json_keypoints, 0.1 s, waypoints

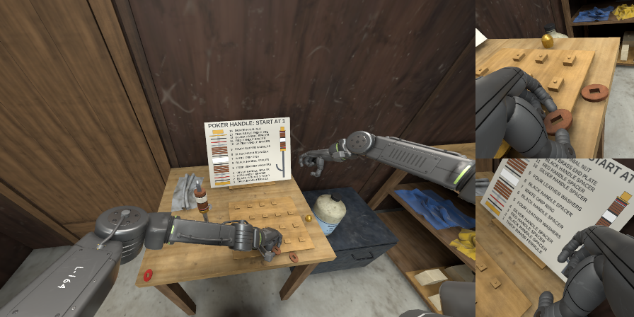R 522 -370 202, -9 33 -94, 97 26 0, 26, tips 13 13 91, 13 66 92, 5 37 62, -8 34 56, -18 33 50. L 344 -207 9, -33 -29 -90, -63 77 -2, 14, tips 14 -17 91, 15 -51 92, 5 -37 61, -8 -34 55, -18 -33 50. Base. Camera 137 -20 622, 77 -16 -62, -21 -98 0
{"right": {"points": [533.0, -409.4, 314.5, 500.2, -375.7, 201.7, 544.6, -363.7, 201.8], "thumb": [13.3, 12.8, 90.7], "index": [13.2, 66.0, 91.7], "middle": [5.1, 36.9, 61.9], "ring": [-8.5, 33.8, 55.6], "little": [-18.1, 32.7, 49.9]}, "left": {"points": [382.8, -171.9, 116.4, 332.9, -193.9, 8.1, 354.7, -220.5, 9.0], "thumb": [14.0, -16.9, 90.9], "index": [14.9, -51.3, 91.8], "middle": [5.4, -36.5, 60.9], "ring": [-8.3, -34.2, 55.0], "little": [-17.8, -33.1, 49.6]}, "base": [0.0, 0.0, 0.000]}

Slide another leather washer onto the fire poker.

{"right": {"points": [533.3, -410.4, 314.9, 500.3, -376.7, 202.1, 545.0, -364.6, 202.2], "thumb": [13.4, 11.8, 90.8], "middle": [5.2, 36.9, 62.0], "ring": [-8.5, 33.3, 55.2], "little": [-17.8, 32.8, 50.0]}, "left": {"points": [382.7, -172.3, 126.6, 337.4, -199.5, 18.4, 350.2, -214.9, 18.7], "thumb": [14.0, -21.7, 89.8], "index": [16.0, -45.9, 88.9], "middle": [5.4, -36.5, 56.7], "ring": [-8.3, -34.1, 52.5], "little": [-17.2, -33.1, 48.6]}, "base": [0.1, 0.2, 0.000]}
